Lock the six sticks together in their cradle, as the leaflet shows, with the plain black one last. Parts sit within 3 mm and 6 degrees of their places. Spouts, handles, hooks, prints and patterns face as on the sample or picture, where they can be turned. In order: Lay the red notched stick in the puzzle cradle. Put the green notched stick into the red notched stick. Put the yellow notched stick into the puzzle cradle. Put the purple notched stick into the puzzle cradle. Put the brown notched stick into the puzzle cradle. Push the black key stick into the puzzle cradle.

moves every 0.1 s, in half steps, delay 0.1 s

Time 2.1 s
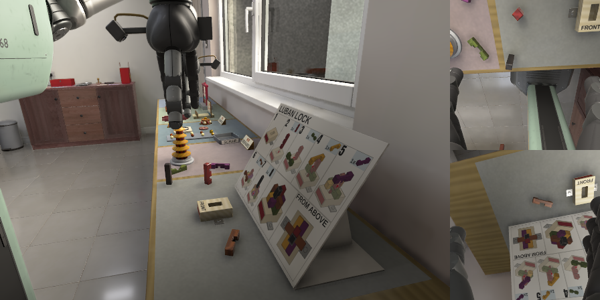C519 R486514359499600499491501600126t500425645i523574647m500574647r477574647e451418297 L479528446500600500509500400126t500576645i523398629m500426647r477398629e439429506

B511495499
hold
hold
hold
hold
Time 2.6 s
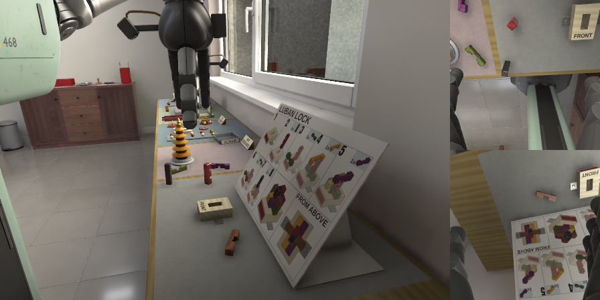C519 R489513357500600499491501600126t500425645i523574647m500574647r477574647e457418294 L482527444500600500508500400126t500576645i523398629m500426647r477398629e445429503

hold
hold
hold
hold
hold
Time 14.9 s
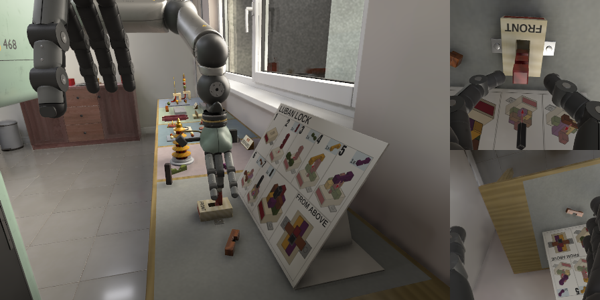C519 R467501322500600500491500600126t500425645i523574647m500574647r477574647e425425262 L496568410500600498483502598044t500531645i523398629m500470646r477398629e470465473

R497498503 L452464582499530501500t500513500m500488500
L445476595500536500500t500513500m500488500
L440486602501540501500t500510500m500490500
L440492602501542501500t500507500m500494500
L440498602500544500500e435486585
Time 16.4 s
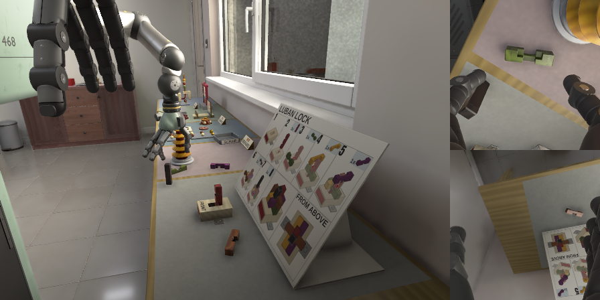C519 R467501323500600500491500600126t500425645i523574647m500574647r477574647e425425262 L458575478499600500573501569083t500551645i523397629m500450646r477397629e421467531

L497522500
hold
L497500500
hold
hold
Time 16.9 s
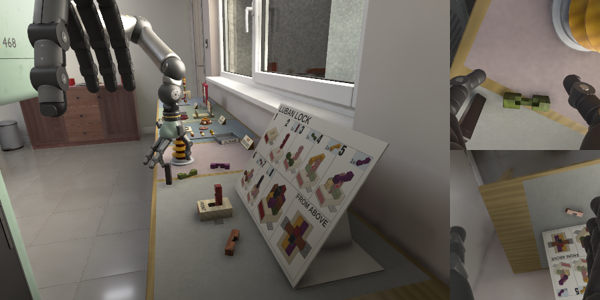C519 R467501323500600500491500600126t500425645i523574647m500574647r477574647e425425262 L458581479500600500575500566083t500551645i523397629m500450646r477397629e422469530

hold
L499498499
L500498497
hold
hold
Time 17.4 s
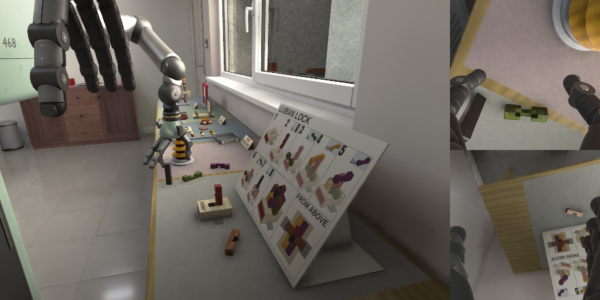C519 R467501323500600500491500600126t500425645i523574647m500574647r477574647e425425262 L458581479500600500575500566083t500551645i523397629m500450646r477397629e422469530

hold
L497478497500488500500t500495500m500504500
L496458496500472500500t500491500m500507500
L493444487500456500500t500488500m500510500
L490440476500442500500m500512500
L483456455500430500500m500512500
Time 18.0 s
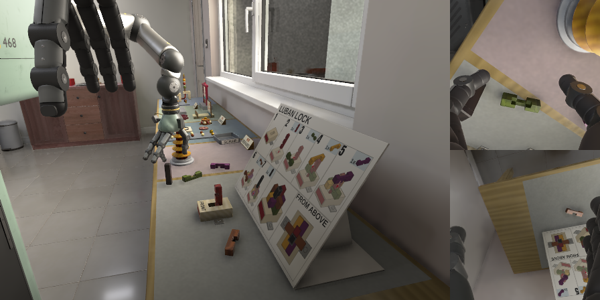C519 R467501323500600500491500600126t500425645i523574647m500574647r477574647e425425262 L457573477500600500561500580071t500545645i523397629m500456646r477397629e420467531

Re503500500 L485476436501418499500t500495500m500512500e550492476
L516492439501414499500t500493500m500512500e571494463
L547502451500412500500t500491500m500511500e574500458
L557518463499416501500t500489500m500505500e562508461
L554532475500424500500t500495500m500501500
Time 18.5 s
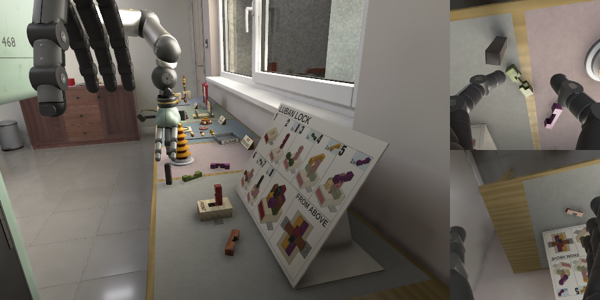C519 R467501323500600500492500600126t500425645i523574647m500574647r477574647e425425262 L460567463501600500490500599045t500536645i523397629m500473647r477397629e433465524

L537544486499436499500t500496499i500502502m500506499r500502502
L518550493500450497500t500498500i500500501m500501500r500500501
L507544499500468497500t500495500m500502500
L501532501499484499500t500497499m500502499
L500516500500494500500t500494499i500503503m500508498r500503503
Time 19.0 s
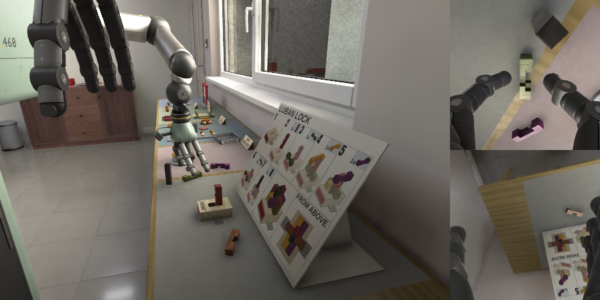C519 R467501323500600500491500600126t500425645i523574647m500574647r477574647e425425262 L469579459500600500440500580033t500529645i523397629m500477646r477397629e441472518

L497504500500498500500t500498500i500499499m500499500r500499499
Lt500498500m500502500
Lm500495501
L499500501m500497501
L499510501
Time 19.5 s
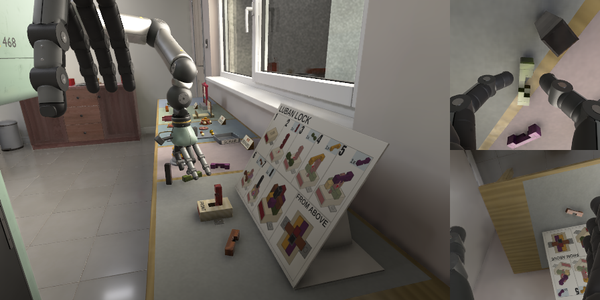C519 R467501323500600500491500600126t500425645i523574647m500574647r477574647e425425262 L469581459500600500437500578027t500525645i523398630m500480646r477398630e441474518

L497522503
L499528501
L497526500
L497520500
L499512501
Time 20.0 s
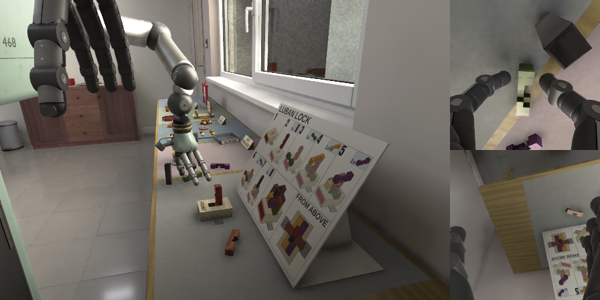C519 R467501323500600500491500600126t500425645i523574647m500574647r477574647e425425262 L469587459500600500438500578029t500525645i523398629m500477647r477398629e442477517

L497506500
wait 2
Lt500497500m500503500
Lt500496500m500504500
hold
Lt500496500m500505500
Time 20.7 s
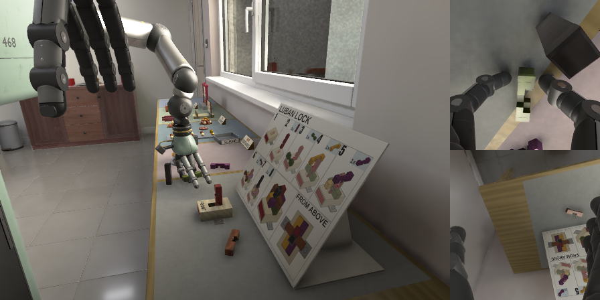C519 R467501323500600500491500600126t500425645i523574647m500574647r477574647e425425262 L469588459501600500438500578027t500523645i523398629m500478646r477398629e442478517

Lt500496500m500505500
Lt500496500
Lt500495500m500505500
Lm500505500
Lt500495500m500505500
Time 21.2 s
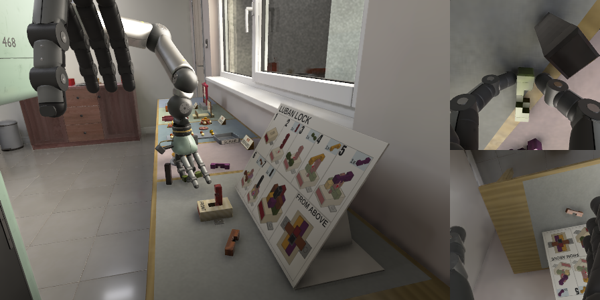C519 R467501323500600500491500600126t500425645i523574647m500574647r477574647e425425262 L469588459500600500438500578018t500520645i523398629m500484646r477398629e442478517

Lt500495500m500505500
Lt500497499m500503499
Lt500494498i500503503m500508497r500503503
Lt500493497i500506505m500509496r500506505
Lt500492497m500510496
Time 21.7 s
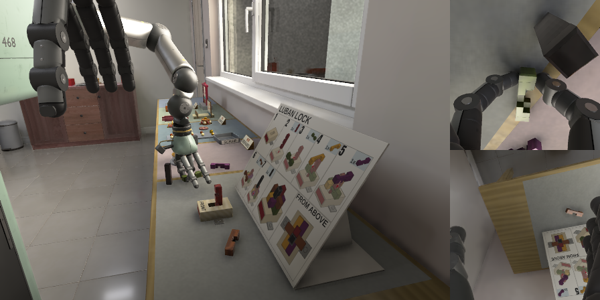C519 R467501323500600500491500600126t500425645i523574647m500574647r477574647e425425262 L469588460500600500438500578014t500519645i523398630m500487647r477398630e442478517

Li500506505r500506505
Li500506505r500506505
Li500506505r500506505
Li500506504r500506504
hold
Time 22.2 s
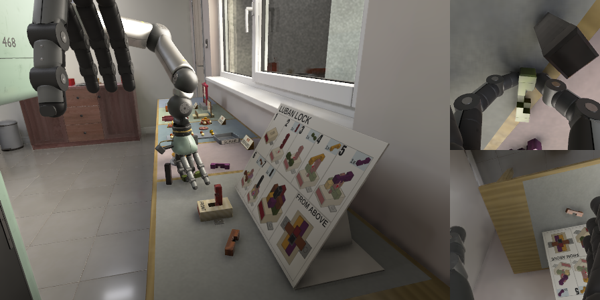C519 R467501323500600500491500600126t500425645i523574647m500574647r477574647e425425262 L469588460500600500438500578013t500518645i523407637m500488646r477407637e442478517

Li500503502r500503502
Li500505503r500505503
L503494494
L507480487e511488492
L516474476499498499500e520482486
L521480465499496499500i500502501r500502501
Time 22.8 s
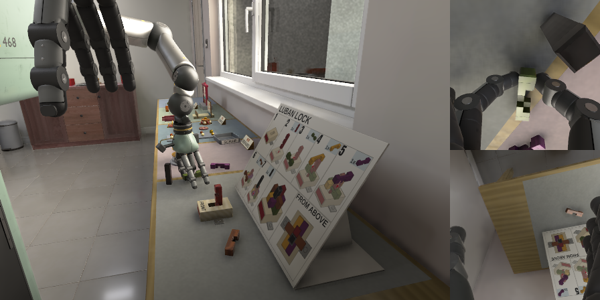C519 R467501323500600500491500600126t500425645i523574647m500574647r477574647e425425262 L470586458500600500437500578013t500518645i523415642m500488646r477415642e443477516

L519494468
L511510480
L503514494i500502501r500502501
L500508500
hold
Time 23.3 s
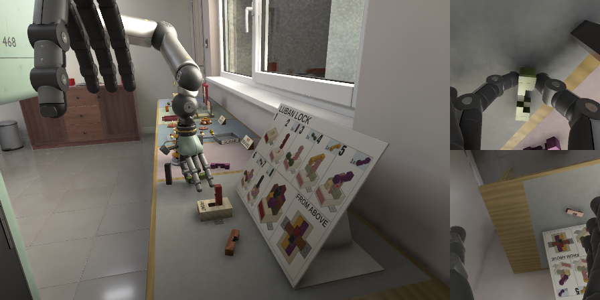C519 R467501323500600500491500600126t500425645i523574647m500574647r477574647e425425262 L474587452501600500436501577013t500518645i523417643m500488646r477417643e448477511

hold
hold
L497502500501500496500i500502501r500502501
L497506500
L497506500501500496500
L497504500
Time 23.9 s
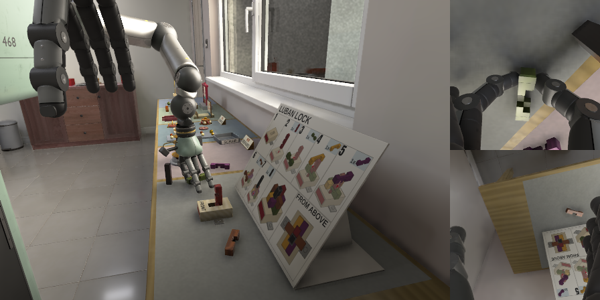C519 R467501323500600500491500600126t500425645i523574647m500574647r477574647e425425262 L474587452502600500436501577013t500518645i523419644m500488646r477419644e448478511

L497502500501500499500
L499502501501500499500
hold
hold
Lt500503499i500496498m500498500r500496498
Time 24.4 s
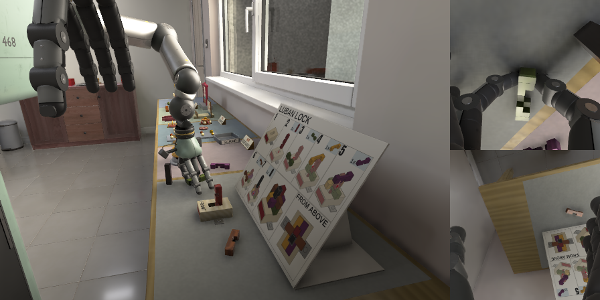C519 R467501323500600500491500600126t500425645i523574647m500574647r477574647e425425262 L474588452504600501436502577013t500518645i523419644m500487646r477419644e448478511

hold
Li500495497r500495497
Lt500503499i500495497m500498499r500495497
Lt500504500i500495497r500495497
Lt500505501i500495497r500495497
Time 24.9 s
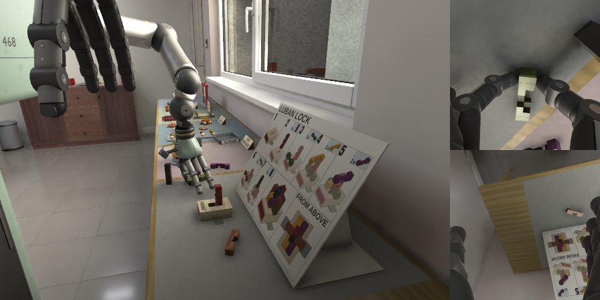C519 R467501323500600500491500600126t500425645i523574647m500574647r477574647e425425262 L474588452504600501436502577017t500521644i523414642m500486646r477414642e448478511

L499498499t500505501i500496497m500497500r500496497
Lt500503501i500496497m500497500r500496497
Lt500504501i500496497m500497500r500496497
Lt500504501i500496497m500496500r500496497
Lt500505502i500496497m500496501r500496497
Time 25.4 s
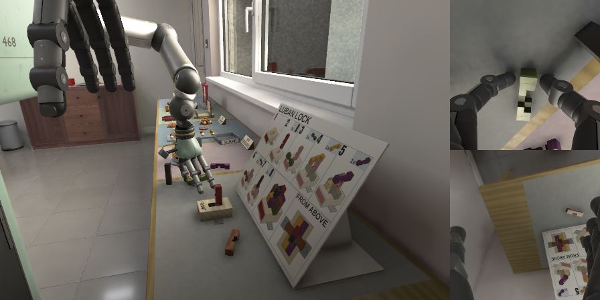C519 R467501323500600500491500600126t500425645i523574647m500574647r477574647e425425262 L474588452504600501436502577025t500525644i523408637m500482646r477408637e448478511

Li500496497m500496501r500496497
L499498501500502500500t500499500i500491493m500495501r500491493
L497490503500516500500t500503499m500493500
L499480501500532500500t500507499m500490500
L497472500503548500500t500510500m500489500
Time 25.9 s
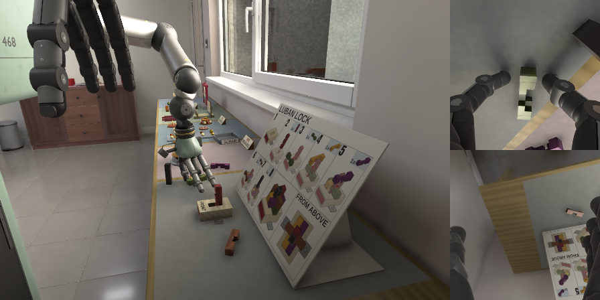C519 R467501323500600500491500600126t500425645i523574647m500574647r477574647e425425262 L474587452504600501440502580034t500528645i523399631m500476647r477399631e448478511

L497466500503562500500t500512500m500488500e506466500
L497462500501574501500t500512500m500488500
L499458501503584503500t500512500m500487500
L497460500503590503500t500513500m500487500
L497462500503590503500
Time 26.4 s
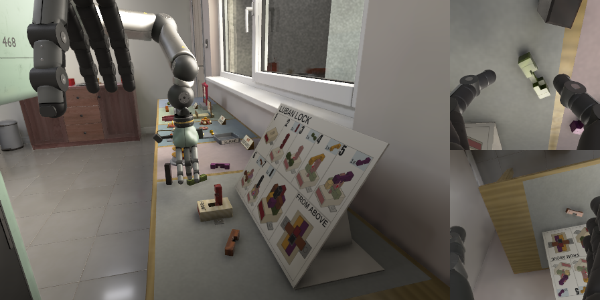C519 R467501323500600500491500600126t500425645i523574647m500574647r477574647e425425262 L474578452504600501497499600065t500542645i523397629m500459647r477397629e449470512

L496464501501590501500e499466501
L496466501501590501500e499462501
L494466500501590501500
L494468500503590500500
L493468501501590501500
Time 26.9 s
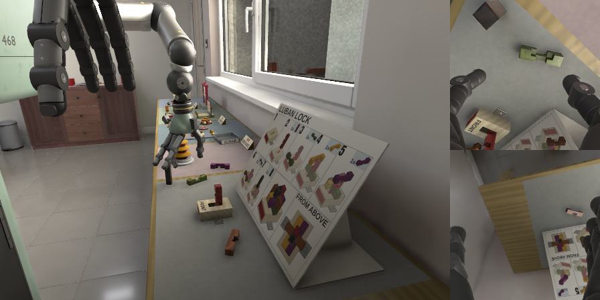C519 R467501323500600500491500600126t500425645i523574647m500574647r477574647e425425262 L473569452503600500574498567083t500551645i523397629m500450647r477397629e448461512

L492468503501592501500e494472500
L483474503501592501500e494472500
L480480503501592501500
L489488508501592501500
L503496514501590501500
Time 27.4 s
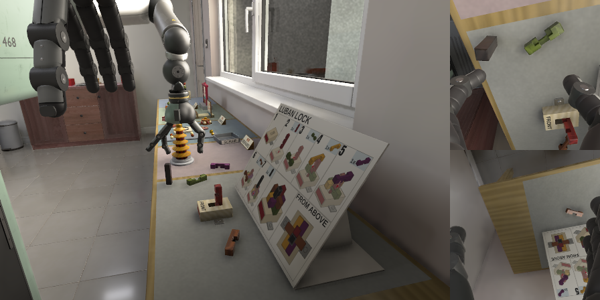C519 R467501323500600500491500600126t500425645i523574647m500574647r477574647e425425262 L470561452502600500599498487083t500551645i523397629m500450647r477397629e446454513

L517500514501590501500e501488496
L525502511500592500500e501500499
L527508507500590500500e506516497
L521518507500590500500
L517526506500592500500
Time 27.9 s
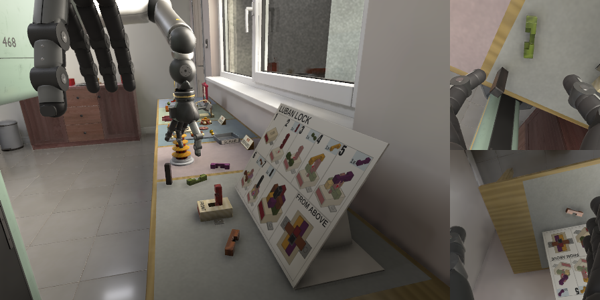C519 R467501323500600500491500600126t500425645i523574647m500574647r477574647e425425262 L475562455501600500555500416083t500551645i523397629m500450647r477397629e446454513

L513530504500592500500e508524497
L508532503500590500500e510528493
L504536504500590500500
L503536503500586500500
L501534501500580500500
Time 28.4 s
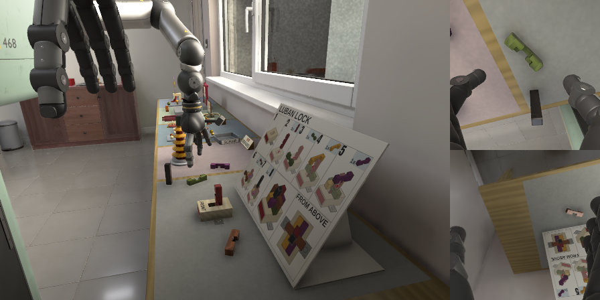C519 R467501323500600500491500600126t500425645i523574647m500574647r477574647e425426262 L478571456500600500472500404083t500551645i523397629m500450647r477397629e448459512

L500532500499568499500
L497528500499554499500
L499524501500536500500
L499518501500520500500
L497510500500510500500
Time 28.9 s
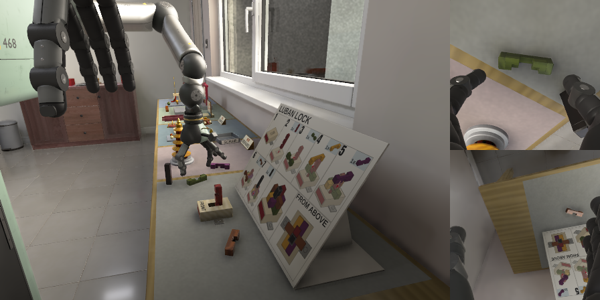C519 R467501323500600500491500600126t500425645i523574647m500574647r477574647e425425262 L479579457500600500425500434083t500551645i523397629m500450647r477397629e451462509

hold
hold
hold
L497512500
L497526500
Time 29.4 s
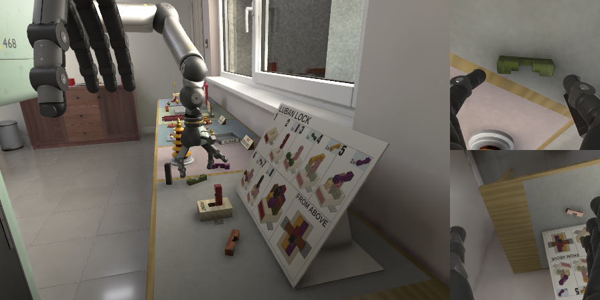C519 R467501323500600500491500600126t500425645i523574647m500574647r477574647e425425262 L479581457500600500422500438083t500551645i523397629m500450647r477397629e451463509

L497530500
L499526501
L499520501
L497514500
hold
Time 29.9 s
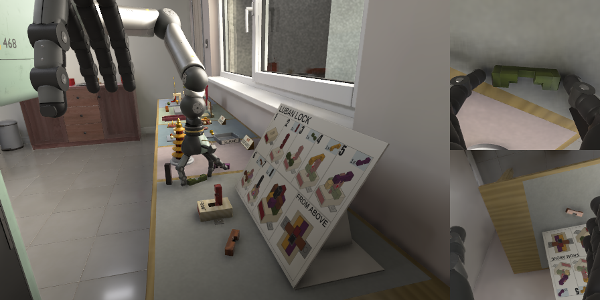C519 R467501323500600500491500600126t500425645i523574647m500574647r477574647e425425262 L479588457500600500422500437083t500551645i523397629m500450647r477397629e452468507

L497502500
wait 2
Lt500495500m500504500
Lt500492500m500507500
Lt500489500m500511500
L497502500t500490500m500513501
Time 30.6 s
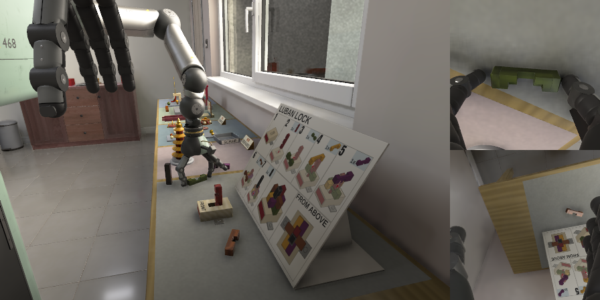C519 R467501323500600500491500600126t500425645i523574647m500574647r477574647e425425262 L479589457500600500422500437080t500549645i523397629m500450646r477397629e453468507

Lm500513501
L497502500500500500500t500494500m500512501
Lt500505500m500502500
Lt500502500i500502501m500507500r500502501
Lt500499500i500506505m500511499r500506505
